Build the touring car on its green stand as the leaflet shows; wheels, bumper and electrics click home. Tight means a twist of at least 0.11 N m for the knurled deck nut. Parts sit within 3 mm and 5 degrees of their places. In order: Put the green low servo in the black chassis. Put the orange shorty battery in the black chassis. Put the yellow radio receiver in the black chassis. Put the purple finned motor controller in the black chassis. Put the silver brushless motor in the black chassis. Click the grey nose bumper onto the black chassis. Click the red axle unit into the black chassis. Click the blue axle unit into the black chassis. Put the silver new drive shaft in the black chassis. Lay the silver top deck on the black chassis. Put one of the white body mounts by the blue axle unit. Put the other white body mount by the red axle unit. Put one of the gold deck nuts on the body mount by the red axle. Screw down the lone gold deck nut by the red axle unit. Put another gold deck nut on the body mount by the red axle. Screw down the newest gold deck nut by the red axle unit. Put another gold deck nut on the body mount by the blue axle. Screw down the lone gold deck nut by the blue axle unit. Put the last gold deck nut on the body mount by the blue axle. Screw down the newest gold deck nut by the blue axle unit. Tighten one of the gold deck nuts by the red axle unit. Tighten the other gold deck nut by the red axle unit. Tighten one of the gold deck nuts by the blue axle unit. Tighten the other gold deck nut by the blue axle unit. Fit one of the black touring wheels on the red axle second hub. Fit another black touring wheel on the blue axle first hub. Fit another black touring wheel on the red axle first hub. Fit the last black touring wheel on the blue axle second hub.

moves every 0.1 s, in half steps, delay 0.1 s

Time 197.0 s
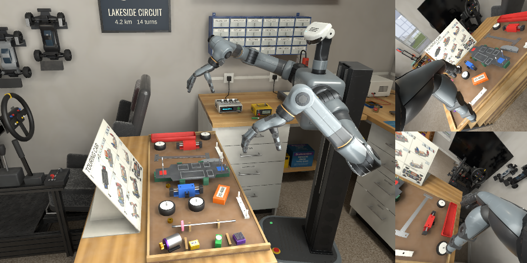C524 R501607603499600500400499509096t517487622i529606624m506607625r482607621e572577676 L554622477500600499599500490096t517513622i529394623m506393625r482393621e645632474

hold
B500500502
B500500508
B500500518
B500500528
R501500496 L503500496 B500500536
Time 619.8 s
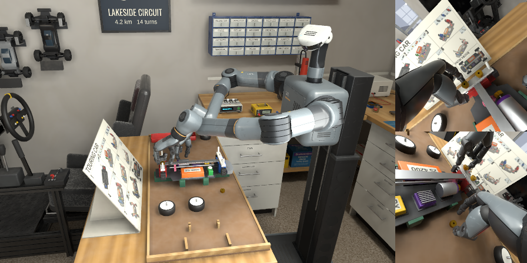C524 R480673550500600501422500437017t517522623i526570625m506544575r487540567e542601642 L464658511500600500600500507016t517475624i526429626m506457575r487460567e557594454

Li500505499
Li499506499
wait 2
Li499506499
L503498507
L504498511i499506498
L508498512i499507498
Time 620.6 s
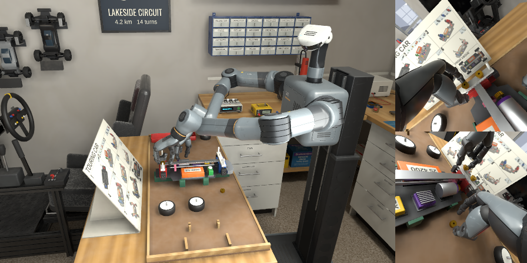C524 R480673550500600501422500437017t517522623i526570625m506544575r487540567e542601642 L464658511500600500600500507016t517476624i526430625m506457575r487460567e557594455

L510498512
L512498511
L513498509i499508498
L513500505i499508498e502490498
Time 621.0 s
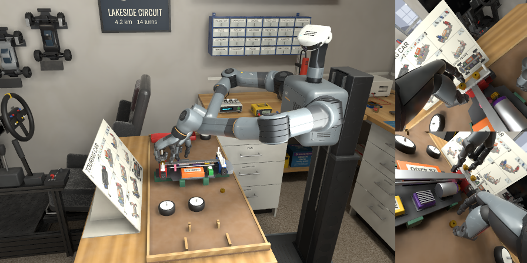C524 R480673550500600501422500437017t517522623i526570625m506544575r487540567e542601642 L464658514500600500600500507016t517475624i526430625m506457575r487460567e557594455

L514500501e503494496
L515500497i499506499e506494493
L513500495e506494493
L511500494e506498493
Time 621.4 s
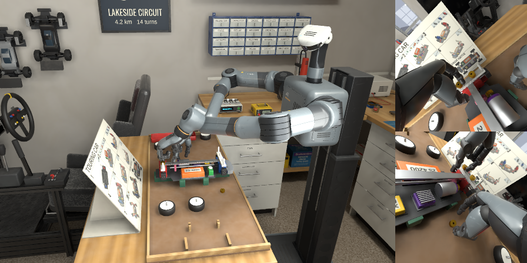C524 R480673550499600500422500437017t517522623i526570625m506544575r487540567e543601642 L467658515500600500600500506013t517475624i525435624m506457575r487460567e557593455

L512498492i500501500e506498493
L510500490i500498501e506498493
L508500491i500496501e506498493
L506500491i500495501e506502491
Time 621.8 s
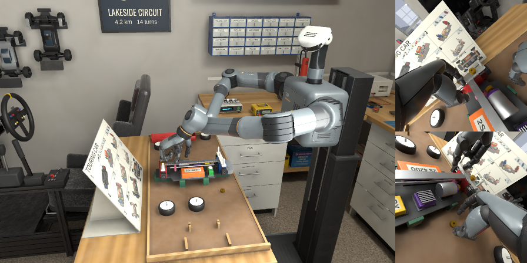C524 R480673550499600501422500437017t517522623i526570625m506544575r487540567e543601642 L470658514500600500600500507012t517475624i525438624m506457575r487460567e559592453

L504500489i500495501
L501502486i500495501
L497502483i501494501
L495502485
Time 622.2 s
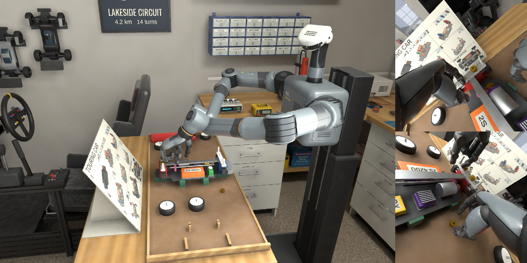C524 R480673550500600500422500437017t517522623i526570625m506544575r487540567e542601642 L471658512500600500600500506013t517475624i525435624m506457575r487460567e560592451

L493502486i501493501
L490502488i501492501
L488502489
L487502493i501492502
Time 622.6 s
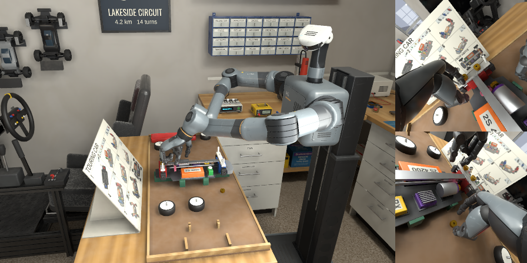C524 R480673550499600501422500437017t517522623i526570625m506544575r487540567e542601642 L470658509500600500600500506013t517475624i525435624m506457575r487460567e561592450

L487502495i501491502
L486502499
L487502505
L488500508
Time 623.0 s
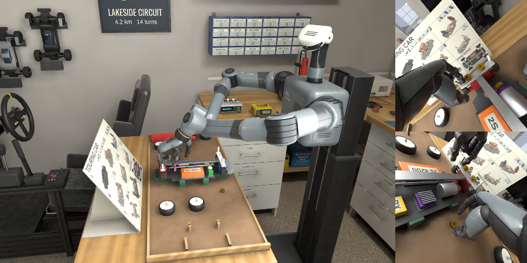C524 R480673550499600501422500437017t517522623i526570625m506544575r487540567e542601642 L468658507500600500600500507016t517475624i526429626m506457575r487460567e560593451

L490498508i500500499
L492498509i500502500
L492498511i500503500
L494498511i500504500
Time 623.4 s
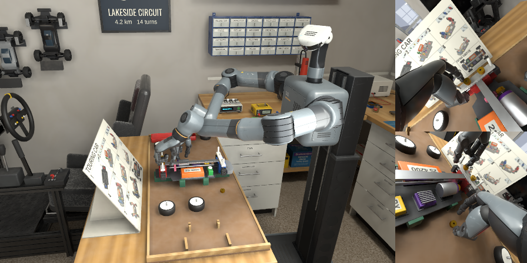C524 R480673550500600501422500437017t517522623i526570625m506544575r487540567e542601642 L465658509500600500600500507018t517475624i526426626m506457575r487460567e559593453

L496500509i500505499
L498500510i500505499
L502500513i500505499
L504498513i500505499
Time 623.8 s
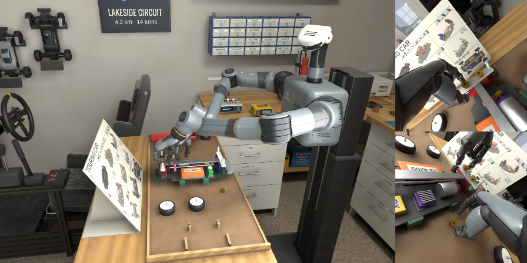C524 R480673550500600501422500437017t517522623i526570625m506544575r487540567e542601642 L464658511500600500600500507016t517475624i526429625m506457575r487460567e557594454

L506498511i499506499
L508500512
L512500511i499507499
L513500509i499507498
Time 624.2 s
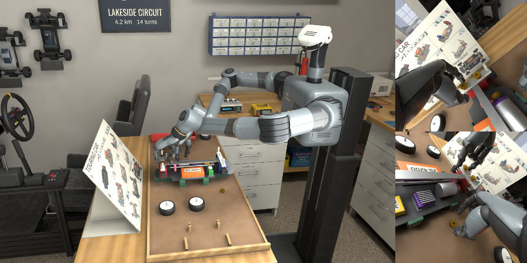C524 R480673550500600501422500437017t517522623i526570625m506544575r487540567e542601642 L464658513500600500600500507016t517476624i526429625m506457575r487460567e557594455

L513500505i499508498
L516500503i499509498
L516500499
L513500495
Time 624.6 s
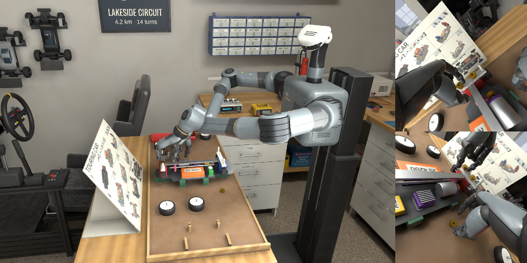C524 R480673550500600500422500437017t517522623i526570625m506544575r487540567e543601642 L467658515500600500600500506014t517476624i525433624m506457575r487460567e557594454

L512500492
L512502492e505490495
L510502492i500499500e505488495
L506500489i500497501e506496493
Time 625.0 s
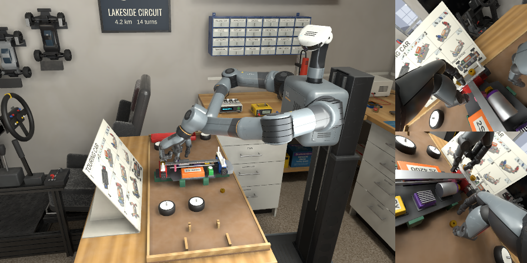C524 R480673550500600501422500437017t517522623i526570625m506544575r487540567e543601642 L469659514500600500600500506012t517476624i525438624m506457575r487460567e559592453

L504498489i500496501
L504500489i500495501
L500500488i500495501
L498502487i500495501
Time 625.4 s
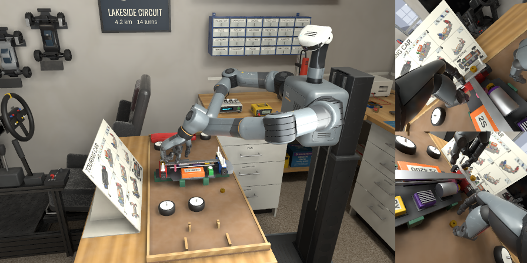C524 R480673550499600501422500437017t517522623i526570625m506544575r487540567e542601642 L471658512500600500600500506013t517475624i525436624m506457575r487460567e560592451

L495502485i501494501
L493502484
L490504488i501493502
L489502492i501492502
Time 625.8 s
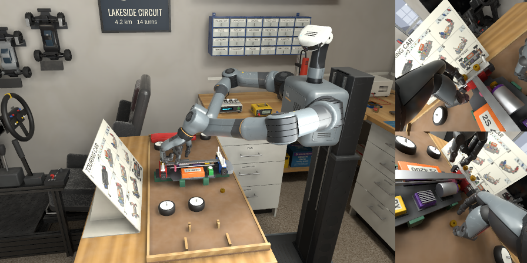C524 R480673550499600500422500437017t517522623i526570625m506544575r487540567e542601642 L470658510500600500600500506013t517475624i525435624m506457575r487460567e561592450

L487502495
L487502495i501492501
L485502501i501493501
L487500505
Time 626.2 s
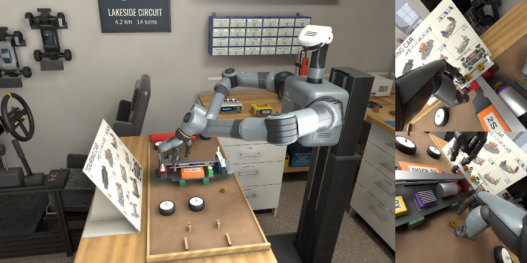C524 R480673550499600501422500437017t517522623i526570625m506544575r487540567e542601642 L468658508500600500600500507015t517475624i525432625m506457575r487460567e561592451

L488500508
L490500508i500499500
L492498509i500501499
L494498511i500503499
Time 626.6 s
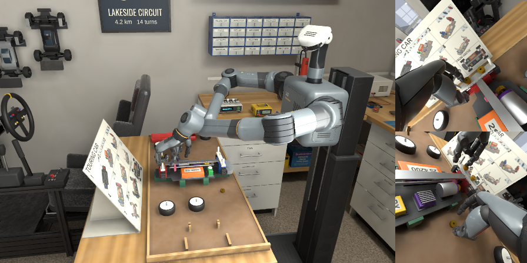C524 R480673550500600501422500437017t517522623i526570625m506544575r487540567e542601642 L465659509500600500600500507017t517475624i526426626m506457575r487460567e559593452

L494500511i500504499
L496500509i500505499
L498498508i500505499
Li500505500
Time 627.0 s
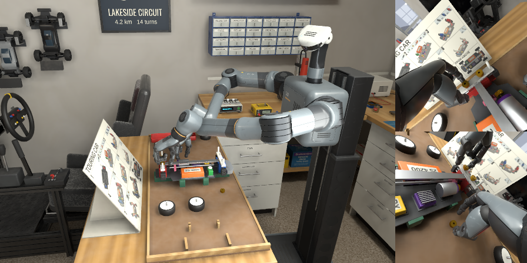C524 R480673550500600501422500437017t517522623i526570625m506544575r487540567e543601642 L464659511500600500600500507017t517475624i526428625m506457575r487460567e557593455

Li499505500
Li499505500
Li499506499
R502500500500508500500 L500498502
R502504502500522500500 L494496501i499506498
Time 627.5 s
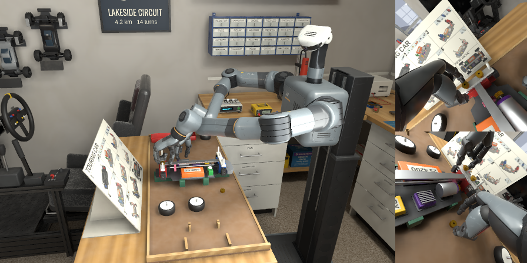C524 R480673550500600501422500437017t517522623i526570625m506544575r487540567e543601642 L464658511500600500600500507016t517476624i526430626m506457575r487460567e557593455

R502510502500532500500 L494488501
R502518502498534502500 L496476499i500505499
R502522500500526502500 L500462498
R502528500500512500500 L505452495i500498501
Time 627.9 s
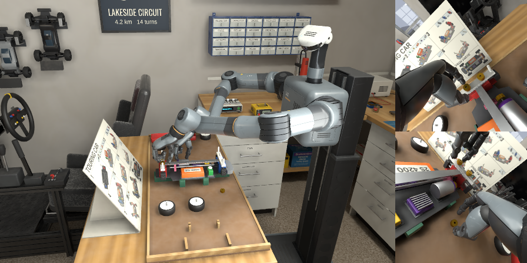C524 R480675550499600500411499454017t517522623i526570625m506544575r487540567e542605641 L462656511500600500600500507013t517475624i525435624m506457575r487460567e557593455

R500524500t500506500i499494500 L518454481i500496501e518468481
R502514500t500511500 L537466460500504500500e537472458
Ri499493499 L556480436500506500500e560480437
Rt500504500i499493499 L574492417500506500500
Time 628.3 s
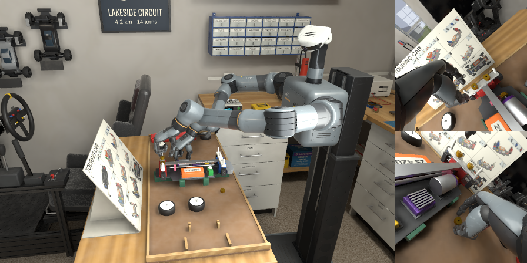C524 R480680550500600499409499459011t517527623i525566625m506544575r487540567e542608640 L466647507500600499600500506014t517475624i525433625m506456575r487460567e561587450

Rt500499500i500498500 L584502409500508498500
R500500500t501503499i500495499m500500499r500500499 L584510407500508498500
Rt501509497i499492497m500500497r500500497 L579518414500508498500
Rt501511497i499490497 L570524426500508498500
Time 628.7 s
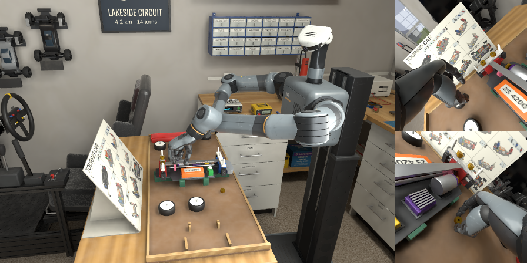C524 R480680550500600500409499459007t516530624i525563625m506544575r487540567e542608640 L483647489500600500600500500014t517475624i525432625m506456575r487460567e580585435

Rm500500497r500500497 L550528445
Rt502510498i499491497m500500497r500500497 L527528469
Rt503509498m500500497r500500497 L511522488
Rm500500497r500500497
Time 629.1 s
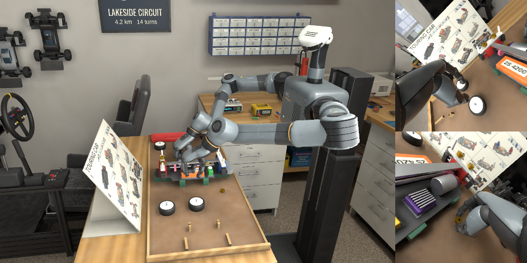C524 R480680550499600500409499459004t515532623i525561625m506544571r487540563e542608640 L494652477500600500600500497014t517475624i525432625m506456575r487460567e594584429

Ri499491497m500500497r500500497 L500502500498502500500
hold
Rt504509497m500500497r500501498 L500500500500500500500
hold
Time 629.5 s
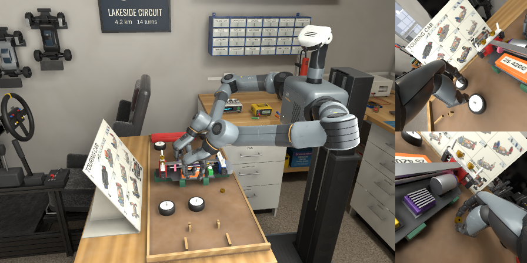C524 R480680551499600500409499459004t515532623i525561625m506544567r487540559e542608640 L494653476500600499600500496014t517475624i525432625m506456575r487460567e594584429

hold
R500488500m500501498r500501499
R504472499
R522450490500496500500
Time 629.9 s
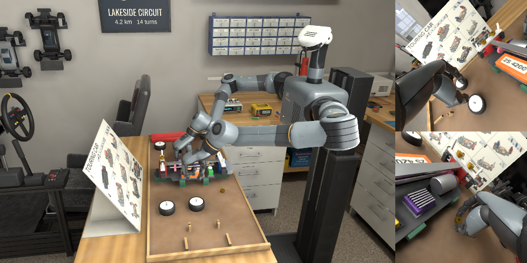C524 R480679551500600500409499459004t516532623i525561625m506544565r487541558e542608640 L494654476500600500600500496014t517475624i525432625m506456575r487460567e594585429

R547438481500492500500r500501499e504462513
R569428471500490500500 L502498500e500492502
R587426464500486498500
R595428462500484498500
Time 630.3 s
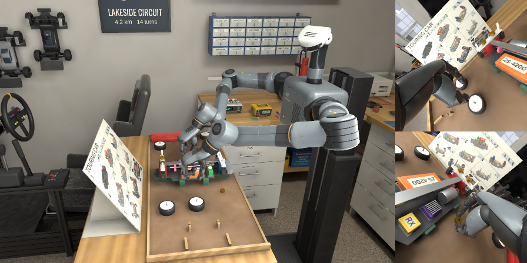C524 R489667547499600499411499455004t516532623i525561625m506545564r486542557e543601643 L494653476500600500600500496014t517475624i525432625m506456575r487460567e594584429

R600434461500484500500
R600444459500484500500
R595456462500484498500
R578480469500488498500e493486486
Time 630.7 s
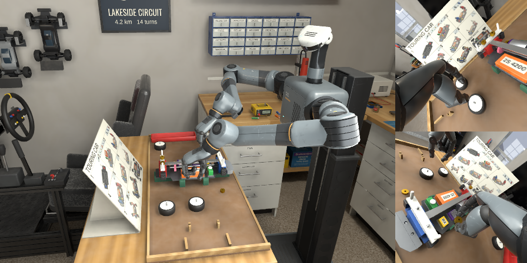C524 R510652539498600499417498445004t516532623i525561625m506545564r486543557e544595644 L494653476500600500600500496014t517475624i525432625m506456575r487460567e594583429

R558504477500492498500
R533520486500494498500
R511524494
R502518500
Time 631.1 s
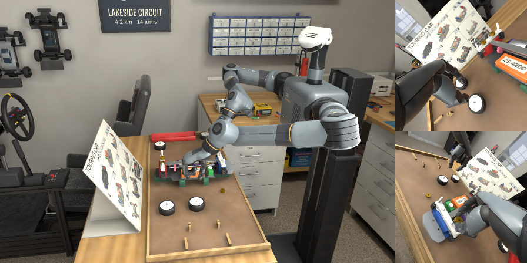C524 R523651534499600499421499439004t516532623i525561625m506545564r486543557e542595641 L494653476500600500600500496014t517475624i525432625m506456575r487460567e594584429

R500508500
hold
hold
hold
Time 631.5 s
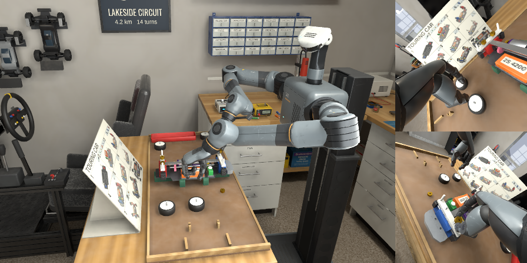C524 R523654533499600499421499439004t516532623i525561625m506545564r486543557e542596641 L494653476500600500600500496014t517475624i525432625m506456575r487460567e594584429

R500502500
R500506500500500502500
R502508500
R502508502
R500510502
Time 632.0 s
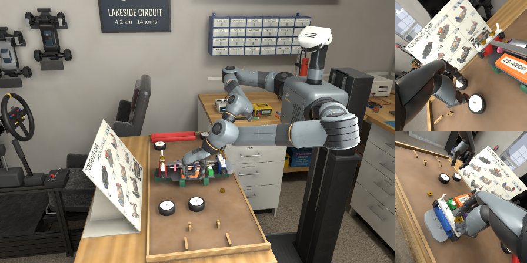C524 R523655533499600499421498439004t516532623i525561625m506545564r486543557e542597641 L494653476500600500600500496014t517475624i525432625m506456575r487460567e594584429

R500510500
R500510500
R500510500
hold
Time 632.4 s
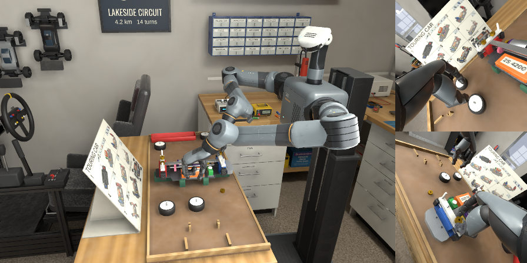C524 R523657534499600499421498439005t516532623i525561625m506545564r486543557e542599641 L494653476500600500600500496014t517475624i525432625m506456575r487460567e594584429

R500500500
hold
hold
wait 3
R500500500500502500500
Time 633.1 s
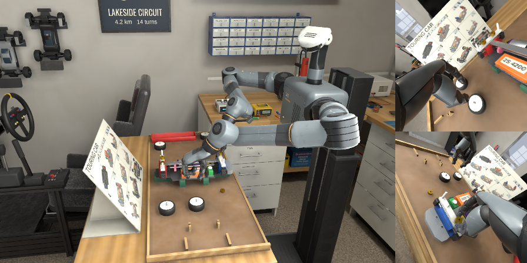C524 R523657534499600499421498439005t516532623i525561624m506545564r486543557e542599641 L494653476500600500600500496014t517475624i525432625m506456575r487460567e594584429

R500500500500514500500
R502500498500528500500
R502502498500534502500
R502502500500536502500
